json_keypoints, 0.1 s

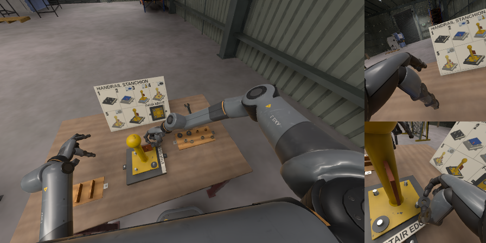R 489 106 914, -34 26 -90, 66 75 -3, 13, tips 17 25 108, 26 65 110, 6 45 66, -13 41 59. L 493 415 970, 48 -24 -84, -85 -37 -38, 91, tips 17 8 123, 28 -99 126, 6 -101 124, -13 -40 67. Base. Camera 126 -11 1524, 63 -9 -77, -14 -99 0
{"right": {"points": [529.6, 74.3, 1022.2, 477.7, 93.2, 914.4, 499.9, 118.2, 913.2], "thumb": [16.9, 24.8, 108.5], "index": [25.6, 64.9, 109.8], "middle": [5.6, 44.6, 66.2], "ring": [-13.4, 41.5, 58.9]}, "left": {"points": [435.0, 444.5, 1071.4, 445.8, 394.6, 949.4, 540.0, 435.6, 991.6], "thumb": [17.0, 7.6, 123.5], "index": [28.3, -98.6, 125.8], "middle": [5.6, -101.1, 124.4], "ring": [-13.1, -40.2, 66.9]}, "base": [0.0, 0.0, 0.000]}

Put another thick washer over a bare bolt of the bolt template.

{"right": {"points": [518.9, 83.0, 1015.0, 471.3, 106.9, 907.0, 484.7, 121.9, 906.3], "thumb": [17.7, 26.9, 107.3], "index": [25.6, 60.0, 107.8], "middle": [5.6, 44.1, 65.8], "ring": [-13.5, 41.4, 59.0]}, "left": {"points": [434.9, 444.3, 1071.5, 445.7, 394.5, 949.4, 540.0, 435.6, 991.7], "thumb": [16.9, 7.8, 123.3], "index": [28.6, -100.9, 125.4], "middle": [5.6, -100.9, 124.2], "ring": [-13.1, -40.3, 66.9]}}
